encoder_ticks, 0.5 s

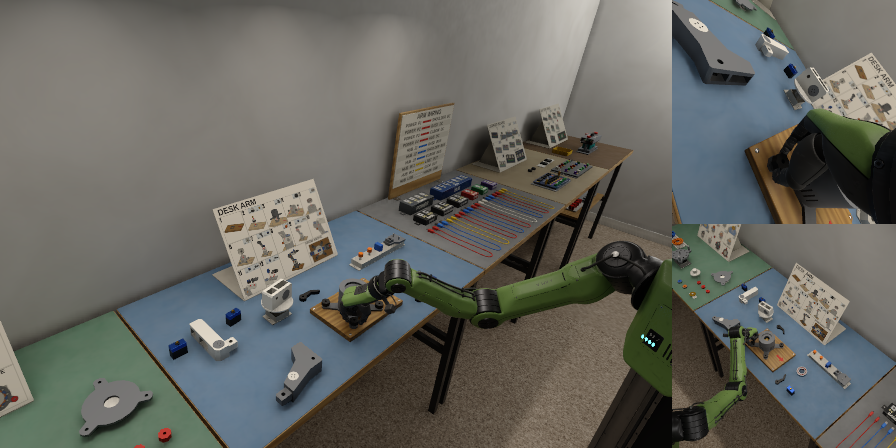R joints 41 27 77 -87 14, 624 -441 42, -11 -18 -98, 86 -50 0, 11, tips 14 29 124, 16 65 126, 6 45 70, -10 41 63. Torso joints 593. Base. Camera 962 414 826, -26 -85 -46, -96 26 6
2509,2355,2924,1054,2206,11,14,29,124,16,65,126,6,45,70,-10,41,63,593,0,0,2048

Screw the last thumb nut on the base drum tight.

2508,2355,2925,1054,2207,10,-1,30,124,31,62,126,6,45,70,-10,41,63,593,0,0,2048
